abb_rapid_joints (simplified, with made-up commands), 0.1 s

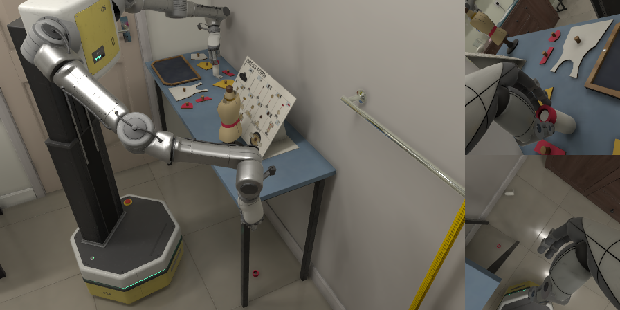R joints 54 29 -40 41 66 -82 62, 720 -287 929, -42 61 -67, 46 -49 -74, 59, tips 13 14 134, 26 88 136, 7 89 135, -11 43 71. L joints 13 64 -5 21 103 -95 -144, 287 766 891, 14 0 -99, -19 98 -2, 26, tips 15 -27 134, 26 -67 136, 6 -70 133, -11 -47 60. Torso joints 912. Base. Camera 920 -1170 1916, -21 74 -64, 97 26 -1
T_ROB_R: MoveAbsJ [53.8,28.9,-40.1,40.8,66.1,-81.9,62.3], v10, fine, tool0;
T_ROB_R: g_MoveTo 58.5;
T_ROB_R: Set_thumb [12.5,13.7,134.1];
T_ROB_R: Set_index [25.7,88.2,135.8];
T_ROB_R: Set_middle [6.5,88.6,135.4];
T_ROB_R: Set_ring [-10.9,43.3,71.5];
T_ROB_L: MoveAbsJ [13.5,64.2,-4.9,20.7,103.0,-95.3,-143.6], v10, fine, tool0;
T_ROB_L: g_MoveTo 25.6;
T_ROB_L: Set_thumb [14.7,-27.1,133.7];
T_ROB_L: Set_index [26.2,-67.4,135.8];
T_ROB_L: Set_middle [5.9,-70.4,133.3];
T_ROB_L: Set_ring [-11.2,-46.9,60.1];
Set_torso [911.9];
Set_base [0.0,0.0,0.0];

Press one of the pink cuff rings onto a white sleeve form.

T_ROB_R: MoveAbsJ [53.7,29.2,-40.0,41.9,66.0,-82.3,62.9], v50, fine, tool0;
T_ROB_R: g_MoveTo 58.6;
T_ROB_R: Set_thumb [12.4,13.6,134.1];
T_ROB_R: Set_index [25.8,88.1,135.8];
T_ROB_R: Set_middle [6.6,89.4,135.6];
T_ROB_R: Set_ring [-10.9,43.3,70.8];
T_ROB_L: MoveAbsJ [13.6,63.6,-3.2,20.3,101.1,-95.5,-143.7], v80, fine, tool0;
T_ROB_L: g_MoveTo 10.8;
T_ROB_L: Set_thumb [18.7,-63.1,120.7];
T_ROB_L: Set_index [22.2,-47.4,128.8];
T_ROB_L: Set_middle [5.9,-58.4,129.3];
T_ROB_L: Set_ring [-11.2,-46.9,60.2];
Set_torso [908.8];
